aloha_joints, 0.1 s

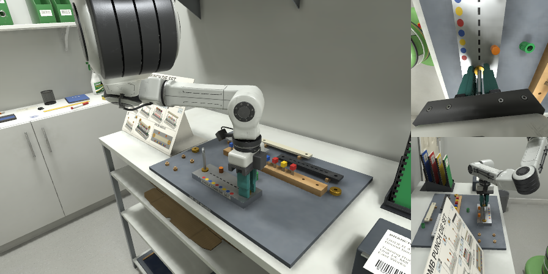R joints -76 70 112 129 -61 -86 23, 597 34 44, 0 0 -100, 99 17 0, 19. Torso joints 485. Base. Camera 169 -333 443, 58 71 -40, 75 -66 -7
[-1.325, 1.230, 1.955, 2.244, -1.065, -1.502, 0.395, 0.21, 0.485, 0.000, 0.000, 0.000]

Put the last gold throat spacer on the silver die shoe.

[-1.325, 1.230, 1.956, 2.245, -1.064, -1.503, 0.394, 0.36, 0.485, 0.000, 0.000, 0.000]
